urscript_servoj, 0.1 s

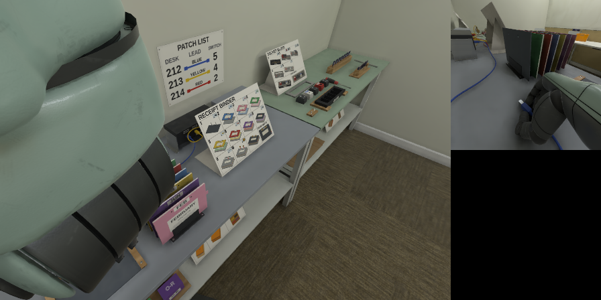R joints -110 27 52 -40 -107 166, 74 512 798, 40 33 -85, 67 -74 3, 9, tips 24 35 128, 24 73 131, 8 53 89, -13 49 79. Torso joints 707. Base. Camera 89 -152 1552, 52 53 -67, 71 -71 0
servoj([-1.9274, 0.4788, 0.9118, -0.6991, -1.8674, 2.8939])
rq_move(235)
set_thumb([0.024, 0.035, 0.128])
set_index([0.024, 0.073, 0.131])
set_middle([0.008, 0.053, 0.089])
set_ring([-0.013, 0.049, 0.079])
set_torso([0.707])
set_base([0.000, 0.000, 0.0000])

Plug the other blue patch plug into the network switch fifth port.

servoj([-1.9256, 0.4823, 0.8959, -0.7006, -1.8635, 2.8939])
rq_move(247)
set_thumb([0.022, 0.038, 0.129])
set_index([0.024, 0.068, 0.131])
set_base([0.000, 0.000, -0.0005])
